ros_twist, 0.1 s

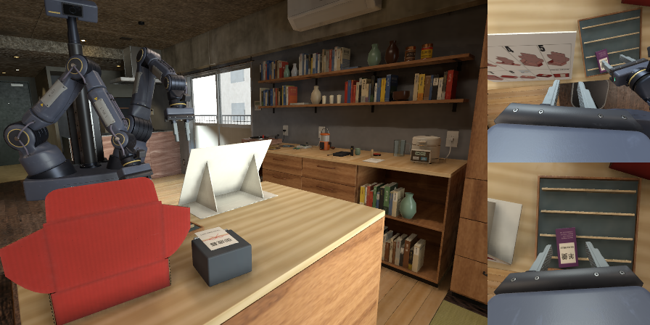R 399 143 900, 38 16 -91, 39 -92 1, 66. L 330 326 1097, 21 0 -98, 1 -100 0, 35. Base. Camera 1398 -37 1206, -84 51 -19, 52 85 -2

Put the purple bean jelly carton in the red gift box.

right_twist: {linear: {x: -0.009, y: 0.002, z: -0.003}, angular: {x: 0.00, y: 0.00, z: 0.00}}
right_gripper: {position: 0.066}
left_twist: {linear: {x: 0.000, y: 0.000, z: 0.000}, angular: {x: 0.00, y: 0.00, z: 0.00}}
left_gripper: {position: 0.035}
cmd_vel: {linear: {x: 0.000, y: 0.000}, angular: {z: 0.00}}
